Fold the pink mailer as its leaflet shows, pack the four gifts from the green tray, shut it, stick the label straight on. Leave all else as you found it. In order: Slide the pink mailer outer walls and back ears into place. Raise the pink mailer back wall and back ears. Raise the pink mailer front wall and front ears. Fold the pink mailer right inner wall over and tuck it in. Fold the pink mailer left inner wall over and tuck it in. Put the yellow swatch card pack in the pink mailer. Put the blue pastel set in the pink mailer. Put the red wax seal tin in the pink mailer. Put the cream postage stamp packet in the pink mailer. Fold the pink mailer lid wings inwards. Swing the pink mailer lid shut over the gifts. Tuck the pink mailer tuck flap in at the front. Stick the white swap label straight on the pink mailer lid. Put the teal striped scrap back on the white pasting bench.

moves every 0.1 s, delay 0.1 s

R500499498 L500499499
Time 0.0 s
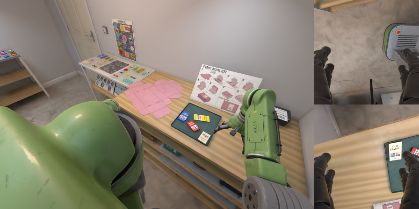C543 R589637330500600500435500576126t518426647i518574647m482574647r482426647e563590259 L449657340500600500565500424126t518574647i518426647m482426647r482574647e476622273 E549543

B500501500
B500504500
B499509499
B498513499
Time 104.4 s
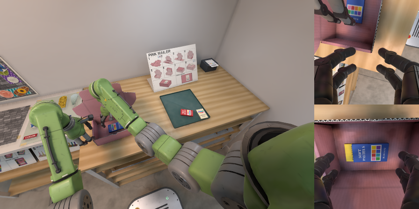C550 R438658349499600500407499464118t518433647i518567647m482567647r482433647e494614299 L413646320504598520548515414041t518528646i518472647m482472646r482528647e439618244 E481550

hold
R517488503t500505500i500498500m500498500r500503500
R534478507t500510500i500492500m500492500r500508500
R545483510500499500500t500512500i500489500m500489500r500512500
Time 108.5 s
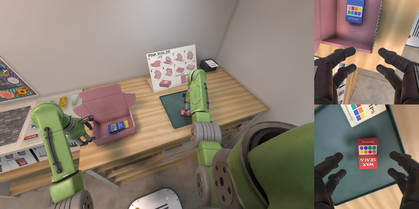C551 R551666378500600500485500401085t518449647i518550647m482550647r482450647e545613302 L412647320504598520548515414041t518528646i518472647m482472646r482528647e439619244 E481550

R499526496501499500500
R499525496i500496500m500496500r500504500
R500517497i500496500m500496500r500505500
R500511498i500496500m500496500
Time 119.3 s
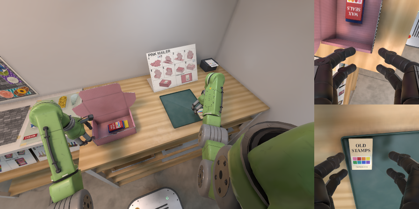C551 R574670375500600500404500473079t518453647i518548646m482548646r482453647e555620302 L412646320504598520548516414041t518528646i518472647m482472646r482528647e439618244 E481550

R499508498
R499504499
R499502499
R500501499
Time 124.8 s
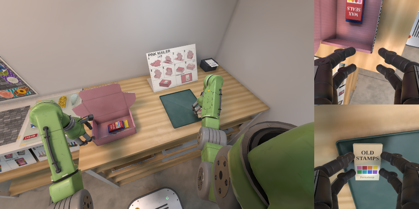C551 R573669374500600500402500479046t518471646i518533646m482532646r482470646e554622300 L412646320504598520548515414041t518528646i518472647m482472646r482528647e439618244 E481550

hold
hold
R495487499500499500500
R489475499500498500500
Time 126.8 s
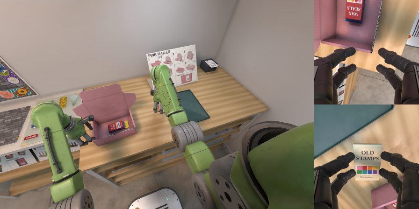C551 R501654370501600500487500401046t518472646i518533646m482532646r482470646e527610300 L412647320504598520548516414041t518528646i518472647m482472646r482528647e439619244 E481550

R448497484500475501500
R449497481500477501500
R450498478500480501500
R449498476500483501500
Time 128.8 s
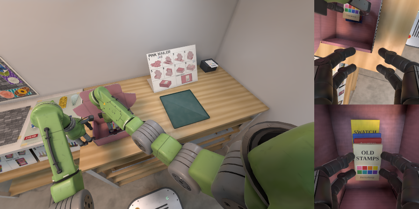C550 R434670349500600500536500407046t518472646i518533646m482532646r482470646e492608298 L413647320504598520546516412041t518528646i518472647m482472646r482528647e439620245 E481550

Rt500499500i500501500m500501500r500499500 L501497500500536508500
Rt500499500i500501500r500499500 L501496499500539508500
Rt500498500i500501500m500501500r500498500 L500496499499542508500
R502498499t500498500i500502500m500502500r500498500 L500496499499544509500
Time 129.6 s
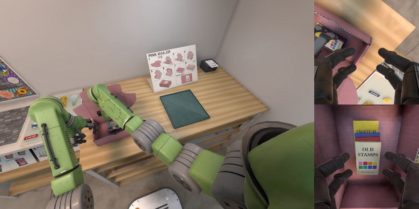C551 R434665349500600500536500407062t518462646i518541646m482539646r482463646e492607298 L412644319503599515435513425041t518528646i518472647m482472646r482528647e438619248 E481550

R513473500500500501500 L501494498500550505500
R525476501500501502500 L501494498500550505500
R536480501500501502500 L501494498501549504500
R544483502500500502500 L501494499502548504500
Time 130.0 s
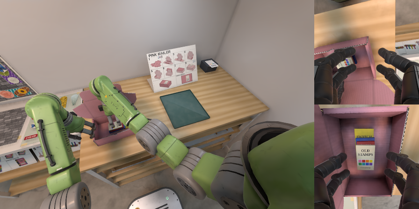C551 R439654349498600501536501407071t518457646i518544646m482543646r482458646e497605297 L412642319505599511401506490041t518528646i518472647m482472646r482528647e438614249 E481550

R548487502500500502500 L500494499503547503500
R551488502 L500494498504546503500
R553489503499501501500 L500496498504544503500
R554489503499501502500 L500497498504541503500
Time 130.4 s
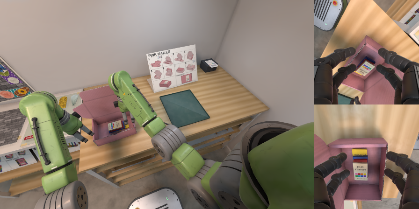C551 R461647350494600502535504406071t518457646i518544646m482543646r482457646e510608293 L411640318509599511423500564041t518528646i518472647m482472646r482528647e437611249 E481550

R555491503 L500497499504538503500
R556491503500501501500 L500497499504534502500
R554492502500501502500 L501498499503520501500
R552493502e523503493
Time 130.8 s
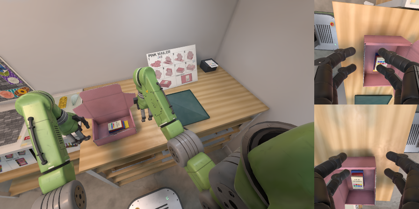C551 R481644351490600502534505406071t518457646i518544646m482543646r482457646e523608288 L411639318511599511462494593041t518528646i518472647m482472646r482528647e436609249 E481550

R551494502499500501500e520505496
R548494503500500502500e518502496
R544494502500501502500e516499495
R539496501500501502500
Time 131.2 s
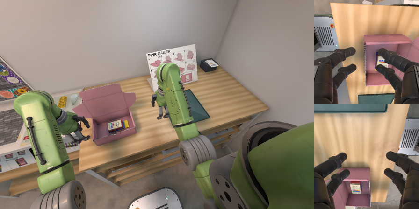C551 R504639353486599502533507406071t518457646i518544646m482543646r482457646e533609284 L411638318511599511468493594041t518528646i518472647m482472646r482528647e436608249 E481550

R523497500
R508499499
hold
hold
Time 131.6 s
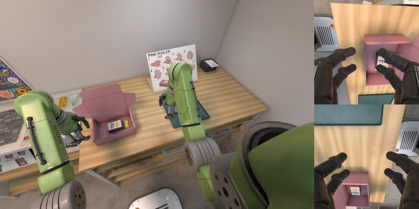C550 R512639353484599502532507406071t518457646i518544646m482543646r482457646e536608283 L411638318511599511467493594041t518528646i518472647m482472646r482528647e436609249 E481550

B500501500
B499509503
B497523509
B496534513
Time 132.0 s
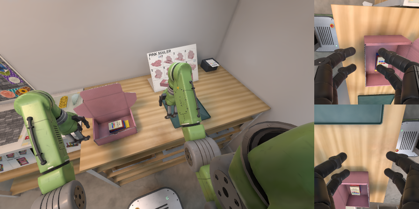C551 R512639353484599502532507406071t518457646i518544646m482543646r482457646e536608282 L410638318511599511467493594041t518528646i518472647m482472646r482528647e435608248 E481550

B496537514
B496530511
R501500500 B498516506
hold
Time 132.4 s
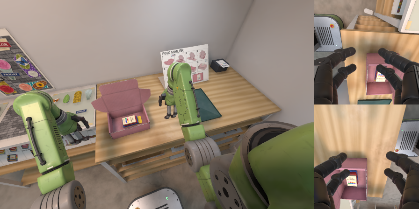C550 R514638354486599503532507406071t518457646i518544646m482543646r482457646e541608284 L412639319512599511467493594041t518528646i518472647m482472646r482528647e440609251 E481550

hold
hold
hold
hold
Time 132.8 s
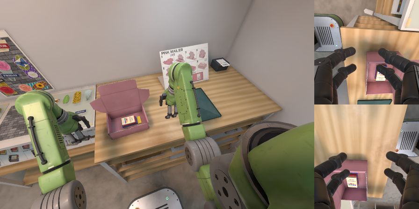C551 R512639353484599502532507406071t518457646i518544646m482543646r482457646e534608282 L410638318510599511468493594041t518528646i518472647m482472646r482528647e434608248 E481550

hold
hold
hold
hold
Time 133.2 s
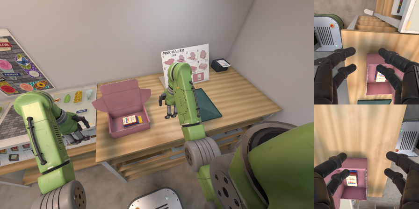C550 R513639353485599503532507406071t518457646i518544646m482543646r482457646e537608283 L412639319511599511467493594041t518528646i518472647m482472646r482528647e437609249 E481550

R500499514499500500500t500502500i500498500m500498500r500502500 L496498513499500500500t500499500i500502500m500501500r500498500
R495498527498500500500t500508500i500493500m500492500r500508500 L488498525498500500500t500498499i500504499m500503499r500496499
R492498537498500499500t500512500i500488500m500488500r500512500 L483499534498500499500t500493498i500511497m500511497r500489497
R491498541499500499500t500512500i500488500m500488500r500512500e492487540 L482499538499500499500t500499500i500502500m500502500r500498500e483488537
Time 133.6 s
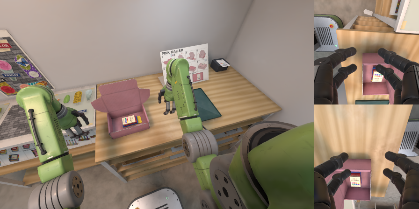C550 R511638361485599500532505405062t518462646i518540646m482539646r482462646e535606290 L407638326512599509468495594036t518527646i518475646m482474646r482525646e432607255 E481550

R490496542499500500500t500510500i500488500m500489500r500510500e491480539 L483496540499500500500t500495500i500507499m500507499r500493499e484481537
R490496541499500500500t500507499i500490499m500490499r500510499e491476539 L485495540499500501500t500502502i500495502m500495502r500505502e484478537
R489496540t500501500i500499500m500499500r500501500e490480540 L487496540500500501500t500502501r500505501e485482539
R487497538500501500500t500503500i500496500m500497500r500503500e489483537 L489497539500500500500m500495501
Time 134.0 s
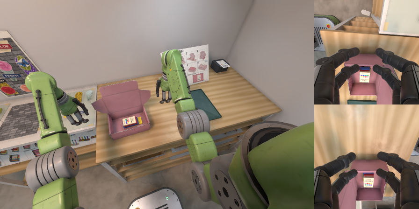C551 R508640376486599496533501406038t518473646i518527646m482527646r482473646e532600306 L402639340513599505468499595028t518523646i518479645m482479645r482520646e426601270 E481550

R485497534t500511497i500484496m500485496r500515496 L493497537
R484496528501500500500t500500501i500499500m500500501r500500501 L496497532500500501500i500499500
R490497515501500500500t500496501i500504501m500504501 L499498518
R497498503r500492502 L501498505
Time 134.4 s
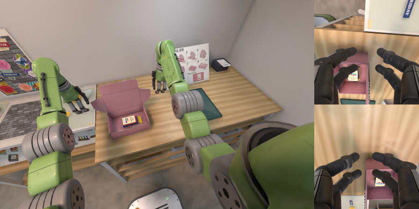C551 R501637391487599495533499405022t518480645i518518645m482518645r482482644e527590320 L398637356513599503468501595036t518526647i518474647m482474646r482526647e421591285 E481550

Rt500498500
L501498497
hold
hold
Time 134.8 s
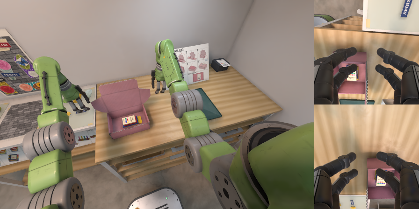C551 R500636393486599495532500405036t518474646i518526646m482526646r482474647e526589322 L398636358513599504468500595036t518526647i518474647m482474646r482526647e421591287 E481550

R499501501
L499500499
hold
R501499498
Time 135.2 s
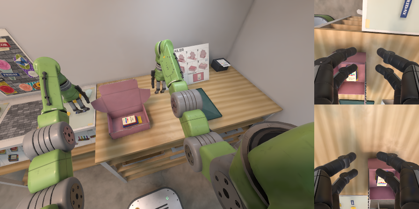C551 R500637393486599495532500405036t518474646i518526647m482526646r482474647e526589321 L398637358513599504468500595036t518526647i518474647m482474646r482526647e421591286 E481550

hold
L501499499
R494500495t500505500i500495500m500495500r500505500 L507500502t500494500i500506500m500505500r500495500
R483499487500501500500t500511500i500489500m500489500r500511500 L518500505500501500500t500489500i500511500m500511500r500489500
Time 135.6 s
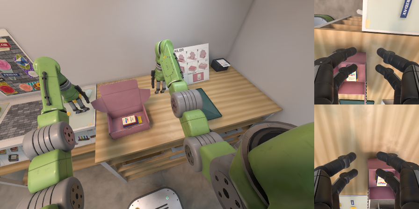C551 R500637393486599495532500405036t518474646i518526647m482526646r482474647e526590322 L398637358513599504468500595036t518526647i518474647m482474646r482526647e421591286 E481550

R473498483500502500500t500503499i500494499m500495499r500506499 L527499508t500496499i500506499m500506499r500494499
R467498484t500512496i500482494m500482494r500518494 L533498509501501500500t500488496i500519493m500518494r500482494
R470499488500503500500t500504500i500497500m500497500r500503500 L532499508500498500500t500497500i500503500m500503500r500497500
R475500490499507499500t500505499i500493498m500493498r500507498 L527500507499493499500t500496499i500506498m500506498r500494498
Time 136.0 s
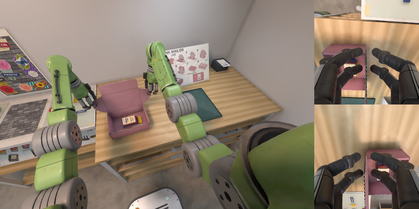C551 R488637387487599496530500405010t518486644i518511644m482512644r482488644e522592318 L410637362512599504469500595009t518514645i518489644m482488644r482512644e426591288 E481550

R483499493498513499500t500513495i500482492m500482492r500519492 L518499505499487499500t500488495i500516493m500516493r500484493
R491499496497518500500t500518491i500474486m500474486r500527486 L509499502498482499500t500482492i500525487m500524488r500476488
R497499495498526501500t500511496i500486494m500484493r500516493 L505499497498474499500t500489495i500515493m500516493r500485493
R499498491500534501500t500503499i500497499m500494498r500505498 L506498493500466499500t500507504i500488506m500491505r500510505
